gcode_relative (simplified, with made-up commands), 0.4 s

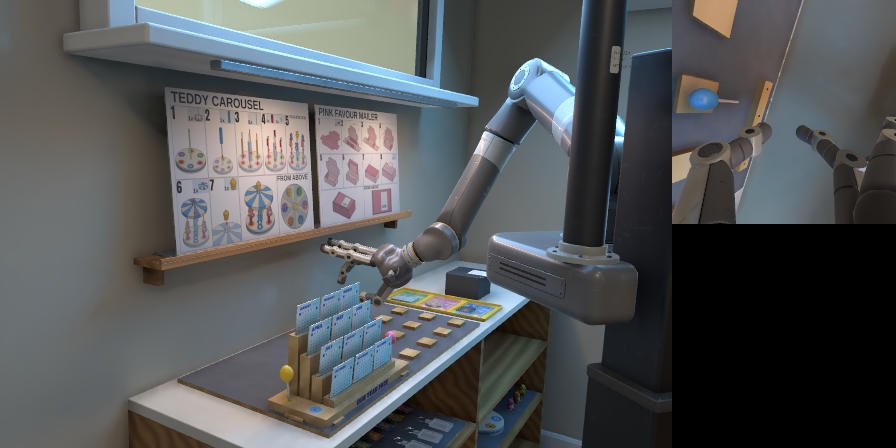R 671 226 106, 54 65 -54, 20 52 83, 32, tips 0 -29 175, 30 125 157, 0 27 178, -30 123 159. Base. Camera -671 697 478, 94 -30 -14, -30 -95 3

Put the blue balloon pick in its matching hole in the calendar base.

G91 G1 X-12.6 Y-5.1 Z0.2 A6.6 B8.9 C-11.8 S32.3
